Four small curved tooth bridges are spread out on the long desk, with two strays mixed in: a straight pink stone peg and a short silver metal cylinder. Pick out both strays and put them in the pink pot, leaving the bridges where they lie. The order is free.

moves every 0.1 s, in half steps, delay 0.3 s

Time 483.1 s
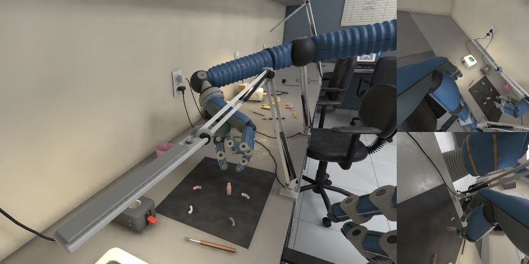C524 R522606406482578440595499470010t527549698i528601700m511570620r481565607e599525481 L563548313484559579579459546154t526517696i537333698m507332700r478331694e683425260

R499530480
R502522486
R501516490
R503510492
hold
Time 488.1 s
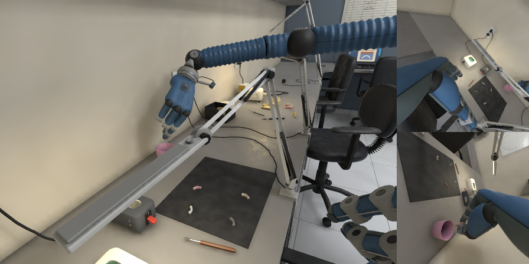C524 R462593458444583502501504400000t527558698i529593700m511571610r481566598e599516486 L563548313484559579579459546154t526517696i537333698m507332700r478331694e683425259

hold
R510494497
hold
hold
R509494495
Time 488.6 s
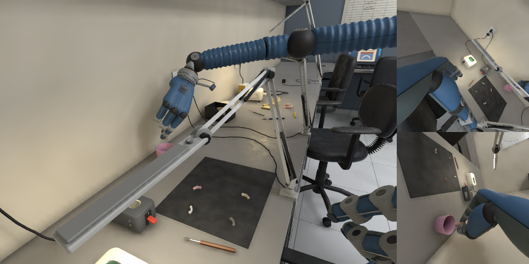C524 R461594460444582504499505400000t527558698i529593700m511571610r481566598e600516488 L563548314485559579579459546154t526517696i537333698m507332700r478331694e683425259

hold
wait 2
R507518495502502502500
R507540495
R507554495502502502500
R505548495
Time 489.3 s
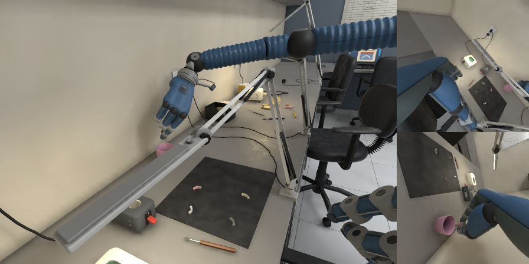C524 R461594459443582504499505400000t527558698i529593700m511571610r481566598e600516488 L563548313485559579579459546154t526517696i537333698m507332700r478331694e683425259

R508536497
R512522496500502502500
R514510498
Rt499504499
hold
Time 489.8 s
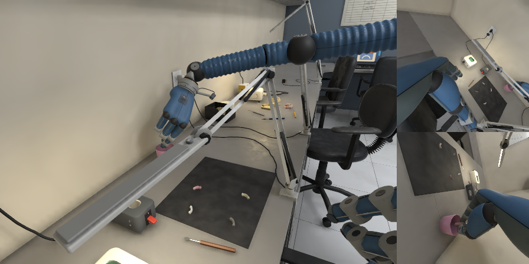C524 R460605459443582505498505400000t528558698i529593700m511571610r481566598e599522482 L563549313485559579579459546154t526517696i537333698m507332700r478331694e683425259

hold
hold
hold
hold
hold
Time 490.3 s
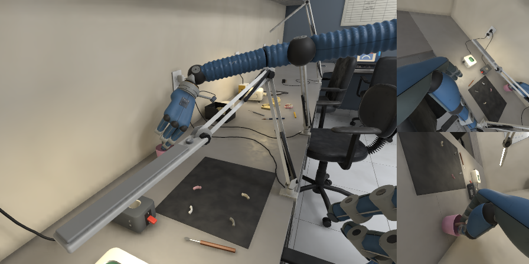C524 R460606459443582506497505400000t526558698i529593700m511571610r481566598e600523484 L563548313485559579579459546154t526517696i537333698m507332700r478331694e683425259

R510492499
hold
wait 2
R512492498
hold
Rt500502500i500498500
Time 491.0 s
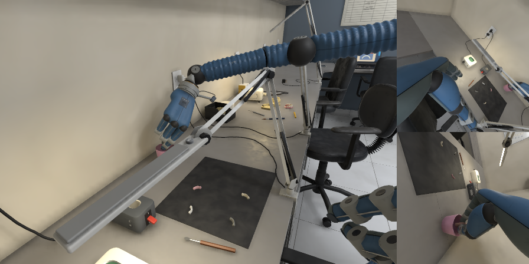C524 R460606459443582506497505400000t526558698i529593700m511571610r481566598e599523483 L563548313485559579579459546154t526517696i537333698m507332700r478331694e683425259

R512490496t500499500i500499500
R512482498t500498500i500501500
R514468502500500500500t500497500i500503500
R515444504500498498500t500497500i499505500
R515418504498496498500t500493500i499507500m500500503r500499502
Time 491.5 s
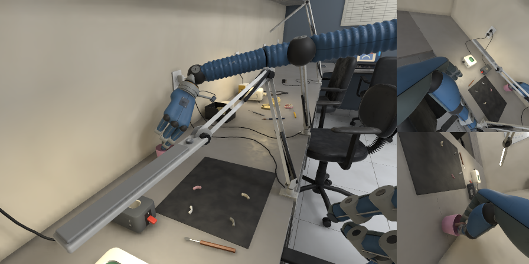C524 R460606459443582506497505400000t526556698i529594700m511570610r481566598e600522484 L563548313485559579579459546154t526517696i537333698m507332700r478331694e683425259

R517400508497496496500i499505500r500499505
R521392519497496496500t500496500m500500503r500499506
R527394532497496494500m499500504r500500505
R531398544r500500503
R532412542497498494500m500500504r500500502
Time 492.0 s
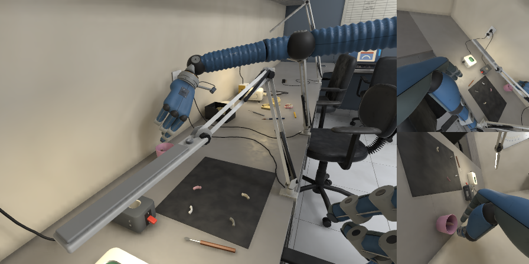C524 R461592460444582504499505400010t526549698i528600700m511571613r481565602e601514490 L563548313485559579579459546154t526517696i537333698m507332700r478331694e683425259

R529430536499498496500m500500503
R524454523499498496500m500500503r500500501
R516476512
hold
hold
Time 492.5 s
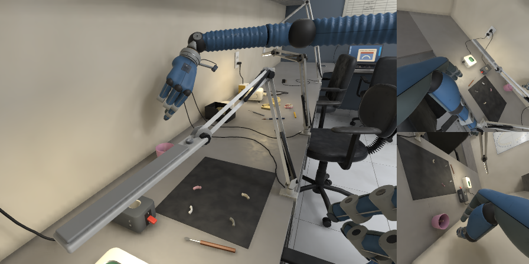C524 R466573470446584502502503400011t526549698i528601700m511570619r481565606e604506497 L563548314485559579579459546154t526517696i537333698m507332700r478331694e683425259

hold
hold
R508494497
hold
hold
